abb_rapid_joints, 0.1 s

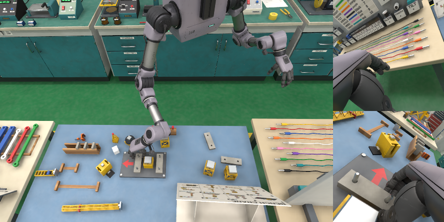R joints -1 23 78 -12 -91 120, 339 -548 747, 7 -3 -100, -49 -87 -1, 30, tips 15 24 124, 22 69 126, 5 69 125, -12 43 56, -28 40 51. L joints -11 28 138 19 -87 20, 396 329 968, 0 0 -100, -100 0 0, 96, tips 15 12 123, 26 -105 124, 5 -106 125, -16 -106 122, -40 -102 103. Torso joints 494. Base. Camera 880 -611 1802, -56 26 -79, 47 88 -4
T_ROB_R: MoveAbsJ [-0.9,22.5,77.8,-11.6,-91.1,119.5], vmax, fine, tool0;
T_ROB_R: g_MoveTo 30.2;
T_ROB_R: Set_thumb [14.7,23.6,124.3];
T_ROB_R: Set_index [22.4,68.8,125.6];
T_ROB_R: Set_middle [5.0,68.7,124.6];
T_ROB_R: Set_ring [-11.8,42.7,55.6];
T_ROB_R: Set_little [-27.7,40.0,51.1];
T_ROB_L: MoveAbsJ [-10.7,27.9,137.8,18.7,-86.6,20.2], vmax, fine, tool0;
T_ROB_L: g_MoveTo 96.0;
T_ROB_L: Set_thumb [15.1,12.0,123.1];
T_ROB_L: Set_index [25.9,-105.5,124.4];
T_ROB_L: Set_middle [5.0,-106.2,125.3];
T_ROB_L: Set_ring [-16.1,-106.3,121.7];
T_ROB_L: Set_little [-39.7,-102.1,103.2];
Set_torso [494.2];
Set_base [0.0,0.0,0.0];

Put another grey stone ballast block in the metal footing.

T_ROB_R: MoveAbsJ [-1.0,22.6,78.1,-11.5,-91.1,119.6], vmax, fine, tool0;
T_ROB_R: g_MoveTo 31.6;
T_ROB_R: Set_thumb [14.7,22.6,124.3];
T_ROB_R: Set_index [22.4,69.8,125.6];
T_ROB_R: Set_middle [5.0,69.7,124.7];
T_ROB_R: Set_ring [-11.6,42.2,55.6];
T_ROB_R: Set_little [-27.5,40.0,51.0];
T_ROB_L: Set_thumb [15.0,12.0,123.1];
Set_base [0.1,0.1,0.0];
